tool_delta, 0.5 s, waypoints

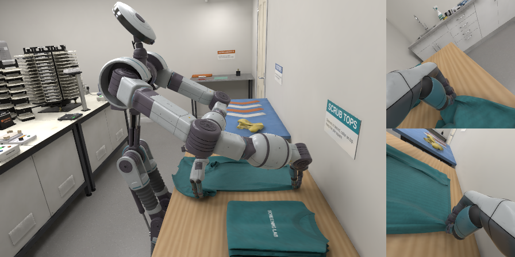R 460 734 1093, 1 100 1, 48 -2 88, 0, tips 21 46 154, 30 63 155, 6 59 153. L -27 722 1042, 0 100 -1, 13 1 99, 0, tips 17 -49 153, 30 -58 153, 5 -63 153. Base. Camera 763, -2 35 94, 100 7 0

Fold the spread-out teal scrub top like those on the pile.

R498498495500500500500t505537483i498473487m501491494 L518483497500501510500t508466484i498521489m501510495 B500500500
